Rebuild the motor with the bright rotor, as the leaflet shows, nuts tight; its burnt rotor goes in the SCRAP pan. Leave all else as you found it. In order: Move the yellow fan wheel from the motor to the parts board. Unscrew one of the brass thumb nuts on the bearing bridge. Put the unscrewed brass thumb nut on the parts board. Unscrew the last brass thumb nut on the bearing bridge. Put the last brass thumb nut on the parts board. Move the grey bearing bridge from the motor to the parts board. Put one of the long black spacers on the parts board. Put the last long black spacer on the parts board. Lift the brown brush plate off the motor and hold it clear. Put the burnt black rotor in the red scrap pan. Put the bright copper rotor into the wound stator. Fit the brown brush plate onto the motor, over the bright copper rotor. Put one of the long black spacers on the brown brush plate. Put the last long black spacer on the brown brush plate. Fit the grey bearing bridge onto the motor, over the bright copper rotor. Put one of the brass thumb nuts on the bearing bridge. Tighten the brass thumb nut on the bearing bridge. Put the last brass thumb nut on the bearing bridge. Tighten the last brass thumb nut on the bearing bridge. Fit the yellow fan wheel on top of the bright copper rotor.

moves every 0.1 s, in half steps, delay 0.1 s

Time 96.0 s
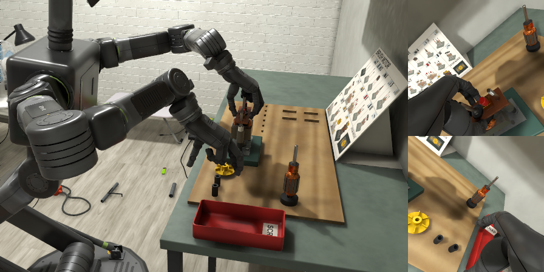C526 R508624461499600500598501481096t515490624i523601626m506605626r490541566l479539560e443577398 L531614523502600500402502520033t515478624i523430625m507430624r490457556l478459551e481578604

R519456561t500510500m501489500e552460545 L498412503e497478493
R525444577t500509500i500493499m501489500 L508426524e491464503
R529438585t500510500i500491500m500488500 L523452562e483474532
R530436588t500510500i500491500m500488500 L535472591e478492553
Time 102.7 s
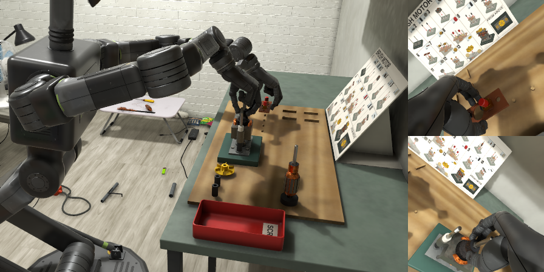C526 R531611524500600500598500480017t515530624i523562625m506561625r490541557l479540552e478562454 L558634588502600499402502521033t515479624i524431626m507431624r490457556l478458551e465594634

R497408498t501519494i499490497m500489496r499501499l500501499
R498408499r499501499
R498412499
R496412492500502500500
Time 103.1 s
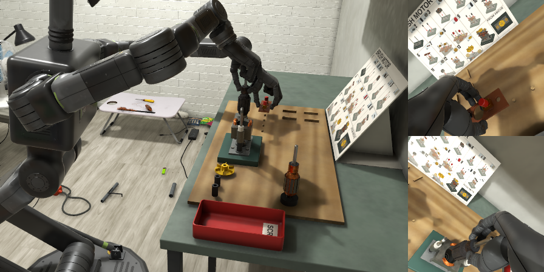C526 R531593524500600500598500480016t515530624i524562625m506561625r490542556l478542551e475554456 L558634588503600499402503521033t515479624i524431626m507431624r490457556l478458551e465594634

R491412482500506500500
R485430461501516498500
R478460437501528498500
R475484420500536500500e480484458
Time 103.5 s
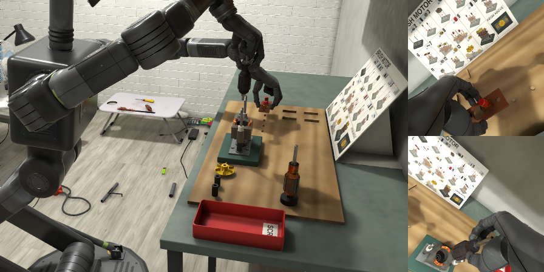C526 R529577520500600500597500474016t515530624i524562625m506561626r490543556l478542551e471547457 L558634588502600499402503521033t515479624i524431626m507431624r490457556l478458551e465594634

R472496416500540500500e471476454
R471506415500540500500e463466455
R470514417500538500500e462468457
R470526417500538500500e462472460
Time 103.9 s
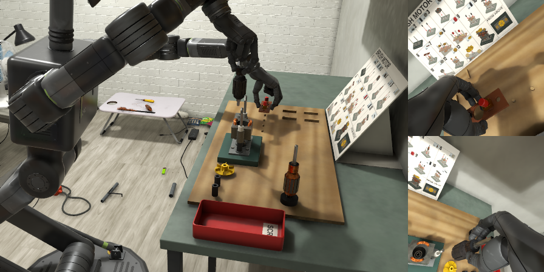C526 R523577501501600500584500446016t515530624i524562625m506561626r490543556l478542551e463540444 L558634588502600499402503521033t515479624i524431626m507431624r490457556l478458551e465594634

R472536416499540502500e470488458
R474538414499538502500e474492460
R472540416500538500500e473492462
R471540415500538500500e477500460
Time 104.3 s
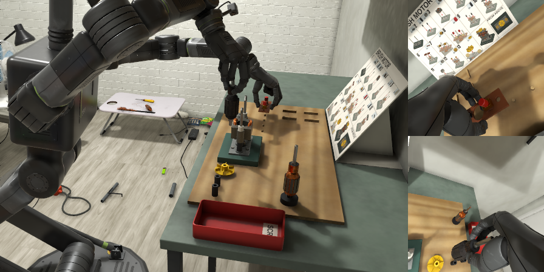C526 R518585483500600500565500424016t515530624i524562625m506561626r490543556l478542551e456537435 L558634588502600499402502521033t515479624i524431626m507431624r490457556l478458551e465594634

R470542417500538500500e485514458
R471542418500538500500e488520458
R472540416499540502500e486520457
R472540416499540502500t502519494i497490497m499489495r500501500e486522457
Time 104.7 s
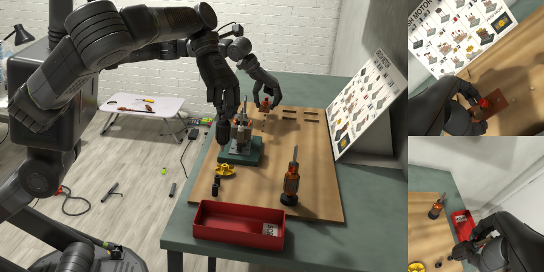C526 R512594468501600500545500411016t515530624i524562625m506561626r490543556l478542551e453540427 L558634588502600500402502521033t515479624i524431626m507431624r490457556l478458551e466594634

R471540418500538500500e483524457 Lt502484496i499508498m499508497
R472540420500536500500e483528457
R472538423500536500500e484528460
R478530437499530502500e487522469
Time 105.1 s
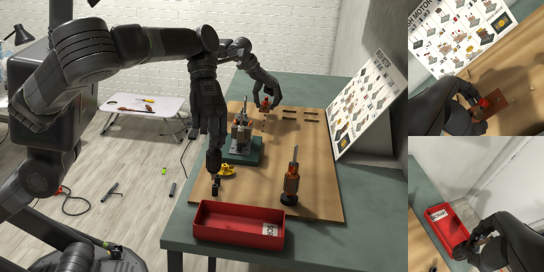C526 R506605449500600500514500401016t516530624i523562625m506561625r490543556l478542551e448547415 L558634588502600500402502521033t515479624i524431626m506431624r490457556l478458551e466594634

R484520455499520502500e492516480
R490510476500512500500e495508489
R494500491
hold
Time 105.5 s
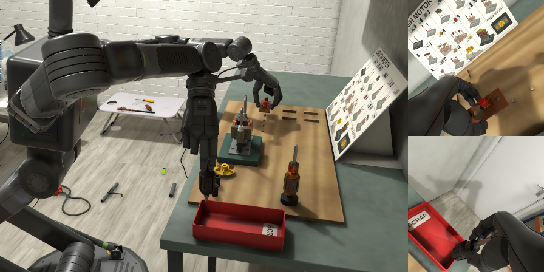C526 R503610440500600501500501400016t516530624i523562625m506561625r490543556l478542551e446549412 L558634588502600500402503521033t515479624i524431626m506431624r490457556l478458551e466594634

hold
hold
hold
hold
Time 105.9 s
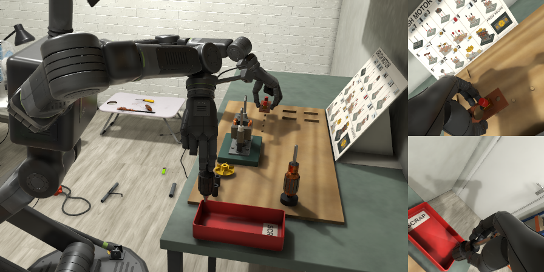C526 R503610440500600500501500400016t516530624i523562625m506561625r490543556l478542551e446549412 L558634588502600500402502521033t515479624i524431626m506431624r490457556l478458551e466594634

hold
hold
R497508505498500499500
R497524508t500519494
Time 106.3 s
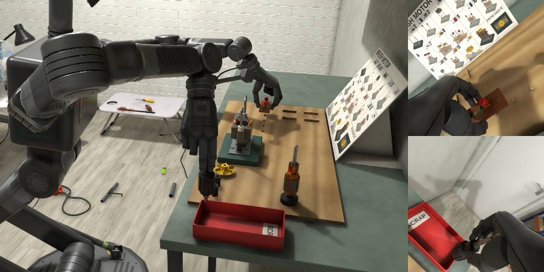C526 R503609440500600500501500400016t516530624i523562625m506561625r490543556l478542551e446549412 L558634588502600500402502521033t515479624i524431626m506431624r490457556l478458551e466594634

R498540506
R499548502
R497540501 Lt500484497
R496528499
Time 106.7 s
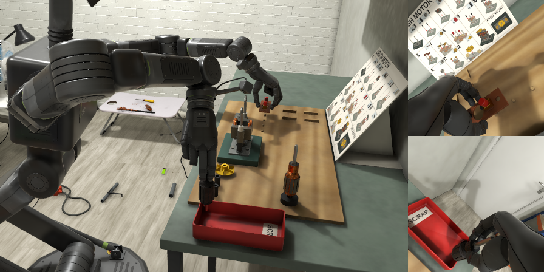C526 R503618441500600500501500400016t516530624i523562625m506561625r490543556l478542551e449552412 L558634588502600500402502521033t515479624i524431626m506431624r490457556l478458551e466594634

R497516501500500500500
R500512500
R511504498503500499500
R524500492507500500500
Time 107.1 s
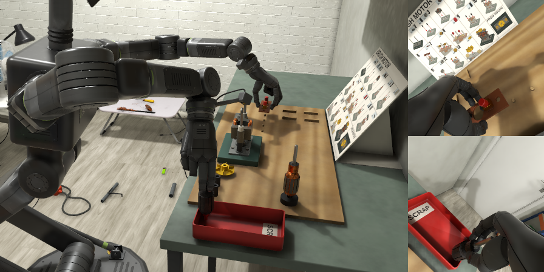C526 R503623441500600500501500400016t515530624i523562625m506560625r490543556l478542551e451554412 L558634588503600500402503521033t515479624i524432626m506431624r490457556l478458551e466594634

R537504489512502501500
R544510489513504499500
R544516489514506497500
R544520489511506498500e516512508
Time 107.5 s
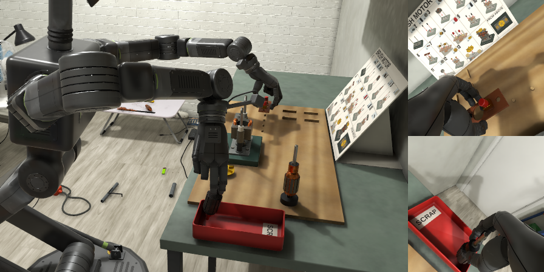C526 R511624440500600507499507400016t515530624i523562625m505560625r490543556l478542551e452556412 L558634588503600500402503521033t515479624i524432626m506431624r490457556l478458551e466594634

R538526490511508498500
R534532492511510498500
R532536493510510500500
R529536493507510500500
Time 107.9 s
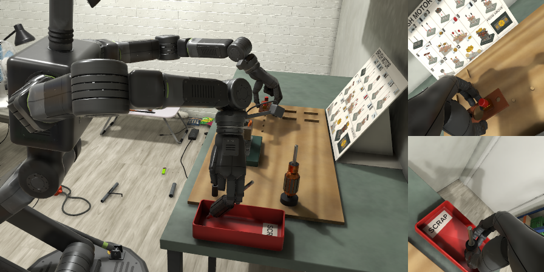C526 R520630438502599515493515401017t515529624i523562626m506560625r490543556l478542551e456560414 L558634588502600500402502521033t514479624i524432626m506431624r490457556l478458551e466594634

R523536494506512499500
R518534495504512498500t499519494i499488495m500491496e521536505
R511528498504510498500e514536500 Le501492498
R505524496503508499500
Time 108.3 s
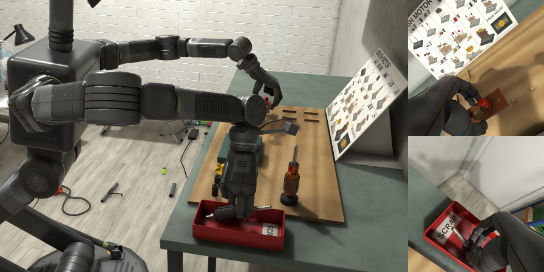C526 R526638436503598519485519403015t515530624i523562625m506560625r490543556l478542551e460565415 L558634588502600500402503521033t514479624i524432626m506431624r490457556l478458551e466594634

R504524498500506500500t503508497i500498500m500497499
R503524499500504500500t503506498m500498500
Rt502500500i500502501m500502501r500499502l500499501
R497516501t501489504i501509502m500509503r500499504l501499503
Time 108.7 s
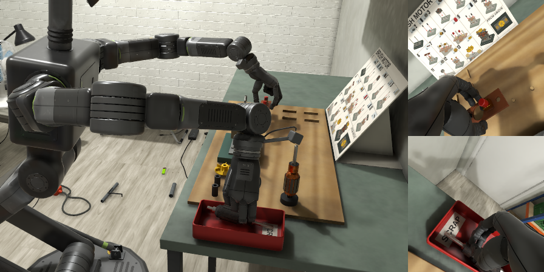C526 R527641436504598520481520404000t514545620i522554623m506553622r490543556l478542551e462569416 L558634588503600499402503521033t514479624i524432626m506431624r490457556l478458551e465593634

Rt501481505i501513502m501514503r500496507l501498507
Rt501479505i501511502r500498508l501499505
Rt501476506
R498518503499500502500t502478504l500500502
